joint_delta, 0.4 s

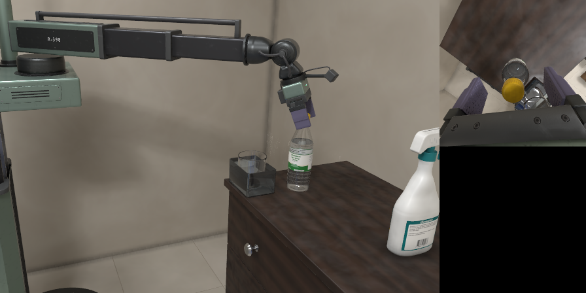R joints 41 185 185 0 -69 0, 679 -551 204, 27 -24 -93, -66 -75 0, 94. Torso joints 854. Base. Camera 28 -1470 504, 38 86 -33, 92 -39 3

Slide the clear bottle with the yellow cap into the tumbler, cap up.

R500500500500500500436 B500500500
